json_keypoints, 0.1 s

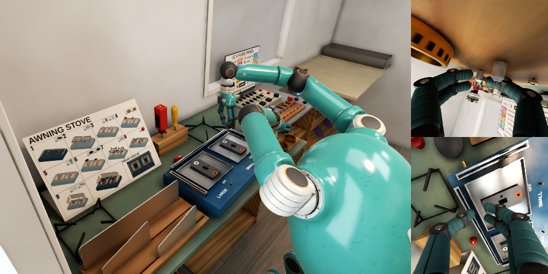R 568 -29 154, -9 1 -100, -99 14 9, 16, tips 0 -17 146, 12 16 146, -12 16 147. L 501 -369 26, 23 -74 -63, 84 48 -25, 21, tips 0 18 129, 12 -18 131, -12 -21 132. Base. Camera -137 725 752, 62 -56 -55, -64 -76 5
{"right": {"points": [578.8, -30.3, 273.5, 586.1, -32.0, 152.4, 550.5, -27.0, 155.5], "thumb": [0.0, -17.2, 145.7], "index": [11.5, 16.4, 146.3], "middle": [-11.5, 15.5, 146.7]}, "left": {"points": [473.2, -279.5, 101.6, 517.9, -358.9, 20.9, 483.5, -378.3, 31.2], "thumb": [0.0, 18.3, 129.3], "index": [11.5, -17.9, 130.7], "middle": [-11.5, -21.3, 132.2]}, "base": [0.0, 0.0, 0.000]}

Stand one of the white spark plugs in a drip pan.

{"right": {"points": [578.8, -30.3, 273.5, 586.2, -31.9, 152.3, 550.4, -26.9, 155.5], "thumb": [0.0, -17.0, 145.7], "index": [11.5, 16.5, 146.3], "middle": [-11.5, 16.3, 146.2]}, "left": {"points": [473.3, -279.5, 101.8, 517.9, -358.9, 21.1, 483.8, -378.2, 31.4], "thumb": [0.0, 19.0, 129.4], "index": [11.5, -18.5, 130.6], "middle": [-11.5, -18.7, 131.2]}}
